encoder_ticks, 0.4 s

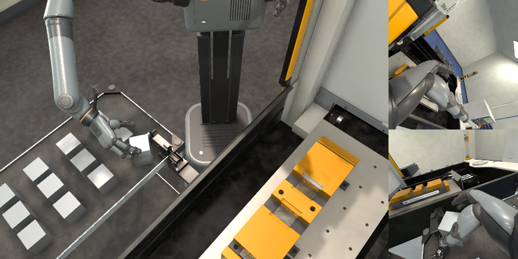R joints 111 90 -143 92 -165 -44 -48, 515 -323 1068, -15 74 -66, 98 19 -1, 88, tips 17 -5 123, 28 99 125, 6 99 125, -13 40 66. L joints 11 136 69 142 -90 83 19, 334 65 1457, 85 -53 6, -53 -82 21, 96, tips 17 13 122, 29 -106 124, 6 -107 125, -18 -107 121. Torso joints 760. Camera 1064 -91 1987, -53 -3 -85, 2 100 -5
3306,3071,420,3094,175,1548,1503,88,17,-5,123,28,99,125,6,99,125,-13,40,66,2170,3591,2839,3668,1020,2992,2262,96,17,13,122,29,-106,124,6,-107,125,-18,-107,121,760

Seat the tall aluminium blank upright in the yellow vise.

3283,3065,432,3091,187,1549,1486,88,17,-6,123,28,98,125,6,99,125,-13,40,67,2170,3591,2839,3668,1020,2992,2261,96,17,13,122,29,-106,124,6,-107,125,-18,-107,121,760
